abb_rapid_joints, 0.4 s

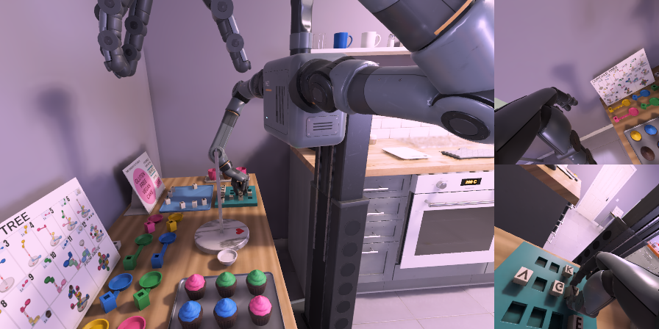R joints 15 87 -72 105 -79 61 36, 182 -330 42, 0 0 -100, -89 46 0, 7, tips 17 29 124, 25 59 125, 6 45 64, -14 42 57. L joints -23 81 66 122 95 -97 20, 391 463 571, 0 0 -100, -100 0 0, 96, tips 17 13 122, 29 -106 123, 6 -107 125, -18 -107 121. Torso joints 791. Base. Camera 395 752 549, -21 -93 -31, -97 23 -3
T_ROB_R: MoveAbsJ [14.5,87.2,-72.2,105.2,-78.6,61.0,36.2], vmax, fine, tool0;
T_ROB_R: g_MoveTo 6.7;
T_ROB_R: Set_thumb [17.2,28.9,123.7];
T_ROB_R: Set_index [24.6,59.4,124.9];
T_ROB_R: Set_middle [5.6,44.8,63.9];
T_ROB_R: Set_ring [-13.5,42.4,56.9];
T_ROB_L: MoveAbsJ [-22.8,81.2,66.5,121.9,94.7,-96.7,20.2], vmax, fine, tool0;
T_ROB_L: g_MoveTo 96.0;
T_ROB_L: Set_thumb [16.9,12.7,121.9];
T_ROB_L: Set_index [29.1,-106.0,123.5];
T_ROB_L: Set_middle [5.6,-106.9,124.6];
T_ROB_L: Set_ring [-18.0,-107.0,121.0];
Set_torso [790.7];
Set_base [0.0,0.0,0.0];

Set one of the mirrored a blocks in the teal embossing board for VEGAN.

T_ROB_R: MoveAbsJ [14.4,87.0,-72.3,104.9,-78.7,60.9,36.1], vmax, fine, tool0;
T_ROB_R: g_MoveTo 0.0;
T_ROB_R: Set_thumb [19.2,40.9,119.7];
T_ROB_R: Set_index [23.6,47.6,120.8];
T_ROB_R: Set_middle [5.6,44.8,63.8];
T_ROB_R: Set_ring [-13.4,42.4,56.8];
Set_base [0.0,-0.1,0.0];
